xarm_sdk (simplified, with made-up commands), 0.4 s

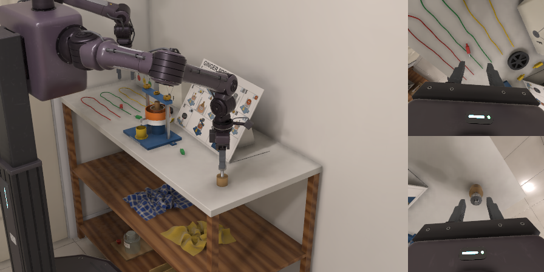R 421 -467 91, 0 0 -100, -67 -74 0, 46. L 547 308 152, 0 0 -100, 64 -77 0, 48. Base. Camera -760 -1754 1040, 58 68 -44, 76 -65 0
right.set_servo_cartesian([420.8, -466.8, 90.7, 179.9, -0.1, -42.4])
right.set_gripper_position(358)
left.set_servo_cartesian([546.7, 307.8, 151.6, -179.9, 0.0, 39.9])
left.set_gripper_position(374)
base.move(0.0, 0.0, 0.0)

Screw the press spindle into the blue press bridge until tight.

right.set_servo_cartesian([420.7, -467.1, 71.7, 179.9, -0.4, -42.8])
left.set_servo_cartesian([546.9, 307.5, 151.3, -179.9, 0.1, 39.9])
